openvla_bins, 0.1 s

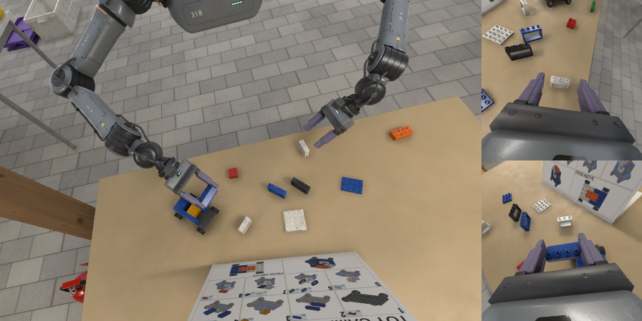R -101 105 737, 78 59 21, -51 79 -34, 62. L 242 -83 810, -64 58 51, -34 -80 49, 65. Camera 785, -15 -47 -87

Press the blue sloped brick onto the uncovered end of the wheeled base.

119 136 127 128 129 129 143 128 128 128 128 128 128 177
